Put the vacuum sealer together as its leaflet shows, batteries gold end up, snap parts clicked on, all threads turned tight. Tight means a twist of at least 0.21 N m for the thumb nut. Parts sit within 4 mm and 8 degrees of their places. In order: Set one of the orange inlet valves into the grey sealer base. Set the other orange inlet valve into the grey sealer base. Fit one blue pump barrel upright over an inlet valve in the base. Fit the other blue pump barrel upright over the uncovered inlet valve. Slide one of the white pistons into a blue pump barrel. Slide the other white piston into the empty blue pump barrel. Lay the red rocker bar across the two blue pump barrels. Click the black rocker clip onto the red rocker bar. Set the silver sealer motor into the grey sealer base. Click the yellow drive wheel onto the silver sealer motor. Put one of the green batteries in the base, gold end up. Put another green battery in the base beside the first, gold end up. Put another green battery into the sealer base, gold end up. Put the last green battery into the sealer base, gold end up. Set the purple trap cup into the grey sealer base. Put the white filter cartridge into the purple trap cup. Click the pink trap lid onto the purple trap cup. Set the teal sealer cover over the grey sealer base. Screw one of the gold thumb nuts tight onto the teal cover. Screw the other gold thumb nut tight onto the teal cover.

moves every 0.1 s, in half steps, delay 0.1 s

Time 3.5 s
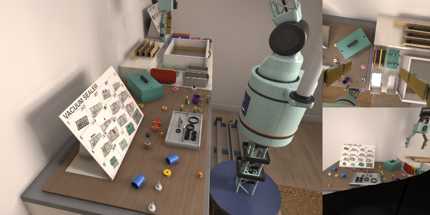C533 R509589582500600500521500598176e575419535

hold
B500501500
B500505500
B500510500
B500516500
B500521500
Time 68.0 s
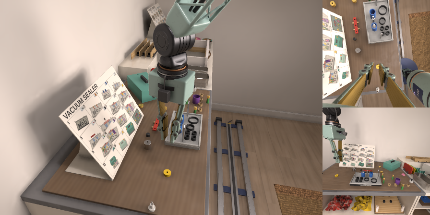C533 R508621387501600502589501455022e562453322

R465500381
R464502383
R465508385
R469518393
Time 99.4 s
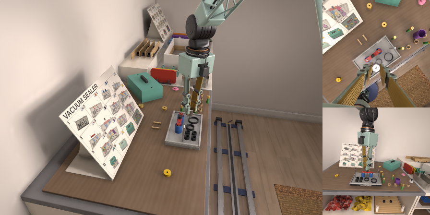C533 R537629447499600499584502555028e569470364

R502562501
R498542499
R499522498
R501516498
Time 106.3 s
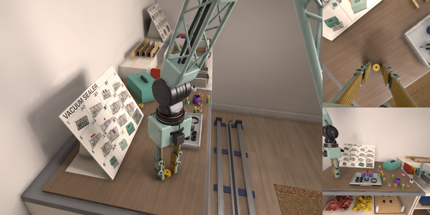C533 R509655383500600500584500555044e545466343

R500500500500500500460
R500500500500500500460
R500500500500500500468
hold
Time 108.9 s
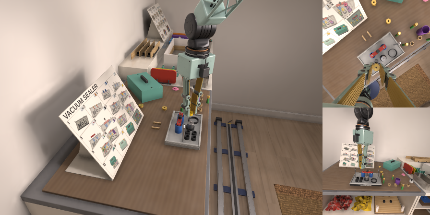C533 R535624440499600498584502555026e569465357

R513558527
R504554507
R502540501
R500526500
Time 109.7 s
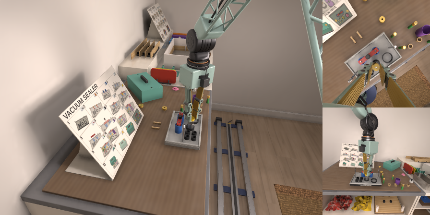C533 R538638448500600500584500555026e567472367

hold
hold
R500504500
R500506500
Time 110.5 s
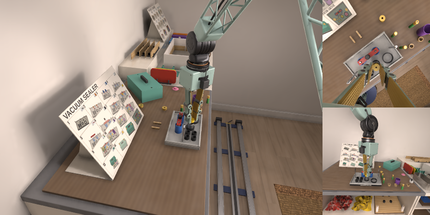C533 R538640448500600500584500555026e567473369

hold
hold
hold
R500506500
R500512500
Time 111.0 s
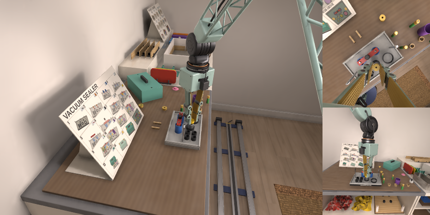C533 R538641448500600500584500555026e567473369

R500512500
hold
hold
hold
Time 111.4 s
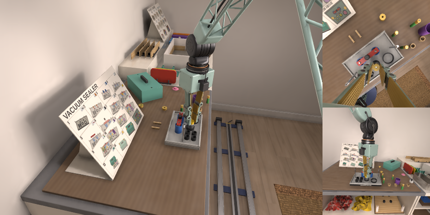C533 R538642448500600500584500555026e567474370

R500512500
R500518500
R500526500
R500530500
R500530500
hold
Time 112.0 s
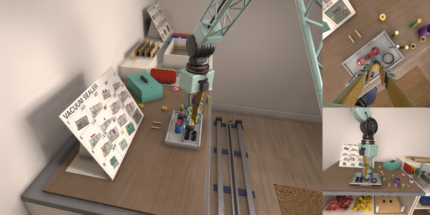C533 R538643448500600500584500555026e566474370

hold
hold
R500514500
R500502500
R500500500
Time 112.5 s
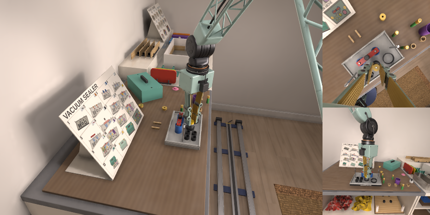C533 R538643448500600500584500555026e566474370

R500500500500500500511
hold
hold
hold
hold
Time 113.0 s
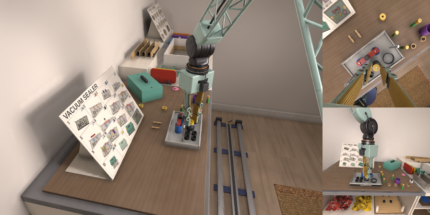C533 R538643448500600500584500555037e566474370

hold
R500490500
R500482500
R500476500
R500480500
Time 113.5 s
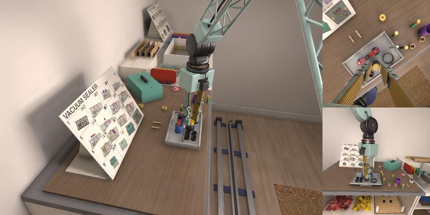C533 R538641448500600500584500555037e567473369

hold
hold
hold
R500500500500500500463
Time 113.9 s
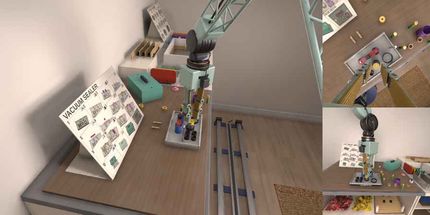C533 R538639448500600500584500555037e567472368

hold
hold
hold
hold
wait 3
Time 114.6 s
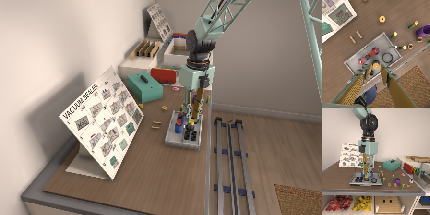C533 R538639448500600500584500555024e567472368

hold
hold
R501504498
R502514499
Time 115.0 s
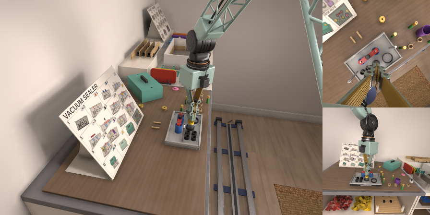C533 R538639448500600500584500555000e567472368

R502522499
R500524500
R500522500
R500528500
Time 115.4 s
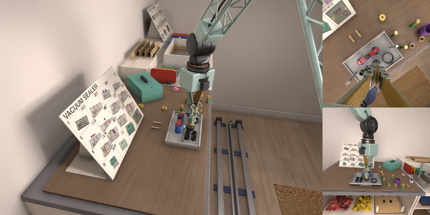C533 R538641447500600500584500555000e567473369

R500532500
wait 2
R500518500
R500498500498500499524
R500460500
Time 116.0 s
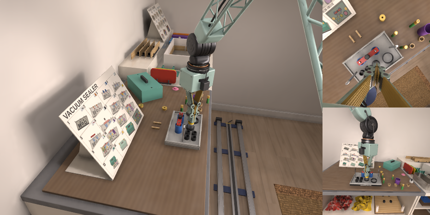C533 R538641447500600500584500555000e567473369

R499418502500506500500
R503398511502518501500
R507408531500534500500
R520438566498550499500
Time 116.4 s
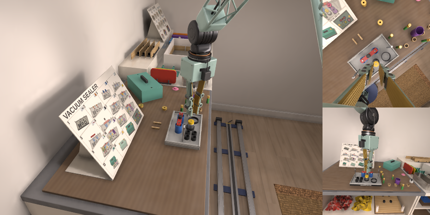C533 R539626449500600501588500547030e571467361

R528464596498564499500
R532492616498572499500
R533506619500576500500
R530530601502570501500
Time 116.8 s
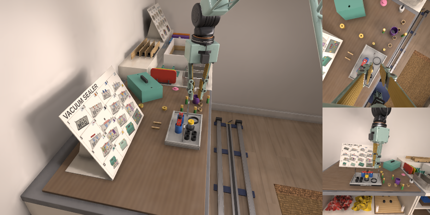C533 R544619469500600499600500503030e573476374

R525554578502560499500
R513576546504550499500
R504588520504540499500
R501574502504524499500
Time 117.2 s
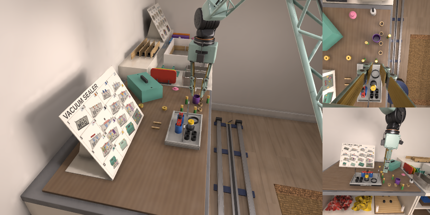C533 R548628482500600498594500466030e573484385

R500550500504512499500
R500524500
R500512500
R500508500
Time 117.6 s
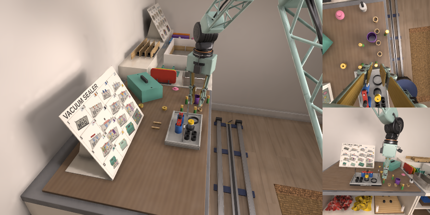C533 R549640483500600499589500455030e572488389

hold
hold
R500500500
hold
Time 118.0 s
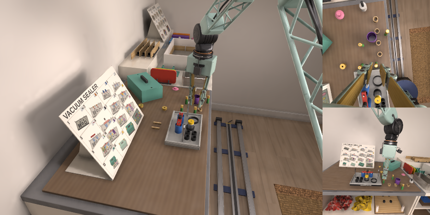C533 R549641482500600500589500455030e572488389

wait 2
R500514500
R500526500
R499534502
R500530500
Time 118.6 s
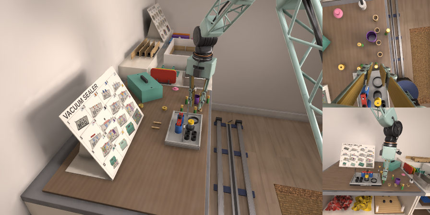C533 R549645483500600500589500455030e572490391

R500522500
R500512500
hold
hold
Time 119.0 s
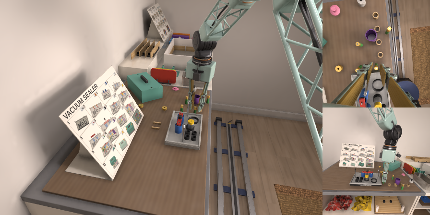C533 R549648483500600500589500455030e571491392

R500498500500500500480
hold
R500500500
hold
hold
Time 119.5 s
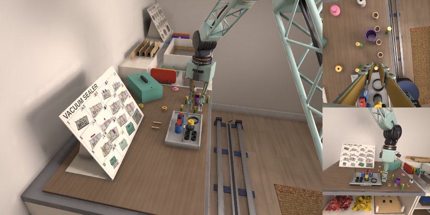C533 R549648483500600500589500455013e571491392

hold
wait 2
R500488500
R500474500
R500446500
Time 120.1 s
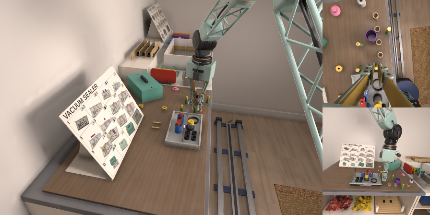C533 R549645483500600500589500455013e572490391

R498424499
R498406491
R495402482
R487422459
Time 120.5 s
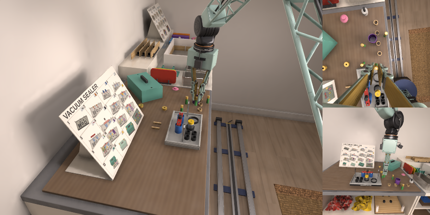C533 R548630482500600500589501455013e573484385

R479446431
R472474406
R468488390
R463498385
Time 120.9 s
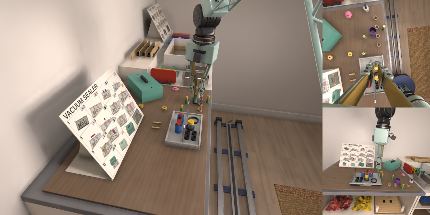C533 R543620463500600502589501455013e572471367

R463500385
R465502387
R466508390
R472522404
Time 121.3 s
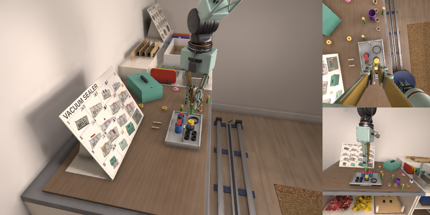C533 R536621439500600502589501455013e570463352

R478538429
R487558461
R496566484
R501558498
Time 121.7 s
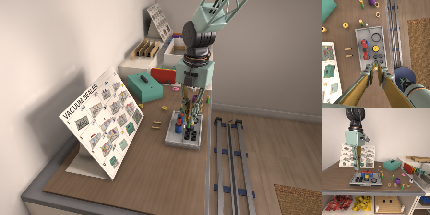C533 R533631429500600500589500455013e567464353

R499538502
R500522500
R500514500
R500508500
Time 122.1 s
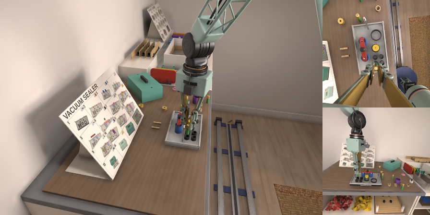C533 R532637429500600499589500455013e565466357

R500504500
hold
R500500500
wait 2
R500504500
R500506500
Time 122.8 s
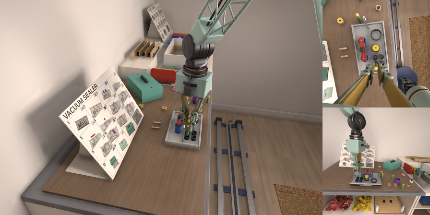C533 R532638429500600500589500455013e565466357

R500508500
R500506500
R500508500
R500510500
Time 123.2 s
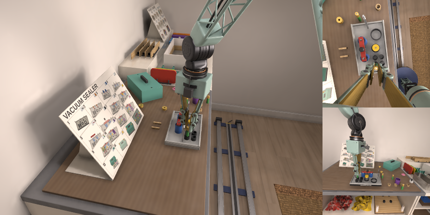C533 R532640429500600500589500455013e565467358

hold
hold
hold
hold
R500510500
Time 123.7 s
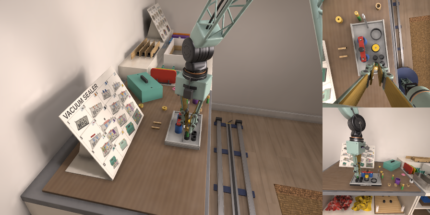C533 R532640429500600500589500455013e564467358

R500520500
R500518500
R500508500500500500510
hold
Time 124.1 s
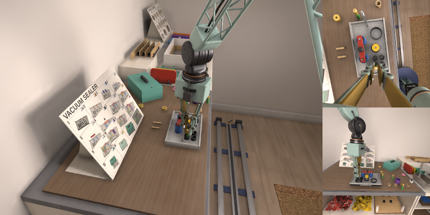C533 R532643429500600499589500455013e564469360

hold
hold
hold
hold
R500486500
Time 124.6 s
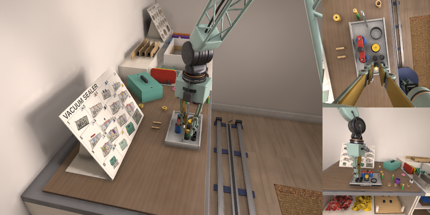C533 R532644429500600499589500455023e564469361

R500470500
R500440500
R499420502500500500507
R499408510
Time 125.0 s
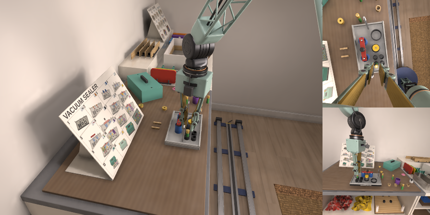C533 R532635430500600500589500455023e565466356

R499414523
R499436558
R500460590
R497486616
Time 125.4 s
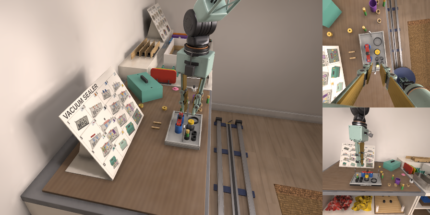C533 R532619437499600500589501455030e569462350

R497498622
R498504627
R500506627
R498510627
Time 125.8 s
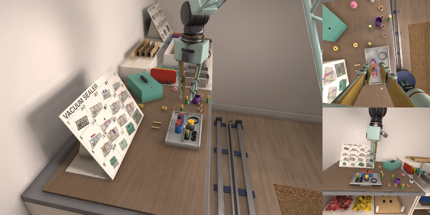C533 R532617466500600498589499455030e567475371

R498520618
R497544593
R498566562
R500584534
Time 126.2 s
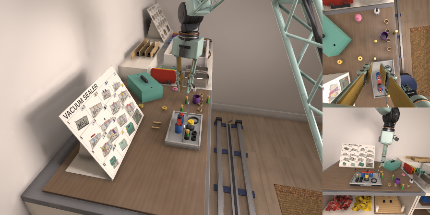C533 R531623484500600497589499455030e565485384

R500588513506500500500
R502572501
R501548498
R500522500
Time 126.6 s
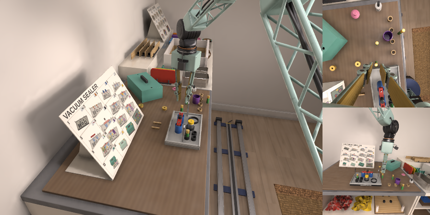C533 R531638486500600499589499455030e563492391

R500512500
R500506500
hold
hold
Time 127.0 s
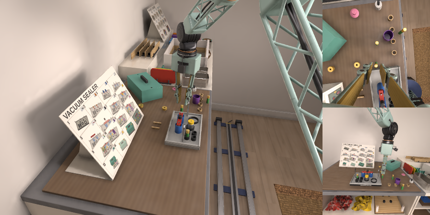C533 R531641486500600500589500455030e563493392

hold
R500514500
R500526500
R500534500
R500530500
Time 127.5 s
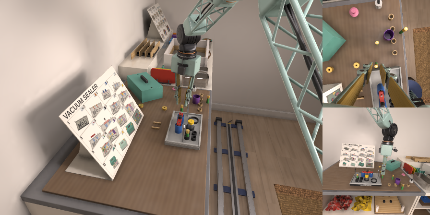C533 R531644486500600500589500455030e562495394

R500520500
R500510500
hold
R500502500500500500480
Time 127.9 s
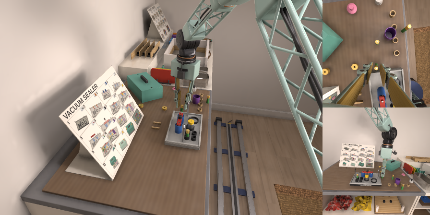C533 R531648486500600500589500455030e562496394

hold
hold
hold
hold
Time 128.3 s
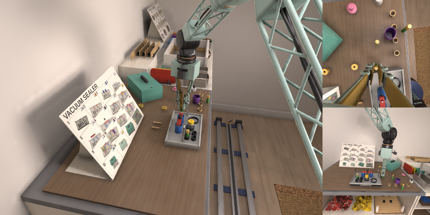C533 R531648487500600500589500455013e562496395

hold
R500500500500500500497
R500500500500500500497
R500500500500500500497
R500500500500500500497
R500500500500500500497
R500500500500500500497
R500500500500500500497
R500500500500500500497
R500500500500500500497
R500500500500500500497
R500498500500500500497
R500486500500500500497
R500470500500500500497
R500442500500500500497
R500418500500500500497
